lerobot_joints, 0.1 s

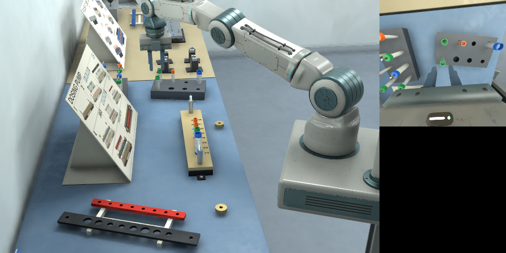R joints 24 70 -16 28 14 83 -143, 695 -343 121, -1 -1 -100, -93 -37 1, 29. Torso joints 501. Base. Camera 64 1327 844, 26 -84 -48, -96 -29 -1
{"j1.pos": 24.5, "j2.pos": 69.8, "j3.pos": -15.8, "j4.pos": 27.7, "j5.pos": 14.1, "j6.pos": 83.4, "j7.pos": -143.2, "grip.pos": 27, "t1.pos": 500.9, "forward.pos": 0.0, "left.pos": 0.0, "turn_left.pos": 0.0}

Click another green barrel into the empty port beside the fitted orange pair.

{"j1.pos": 24.8, "j2.pos": 71.3, "j3.pos": -15.5, "j4.pos": 26.4, "j5.pos": 14.1, "j6.pos": 82.8, "j7.pos": -143.1, "grip.pos": 27, "t1.pos": 501.0, "forward.pos": 0.0, "left.pos": 0.0, "turn_left.pos": 0.0}
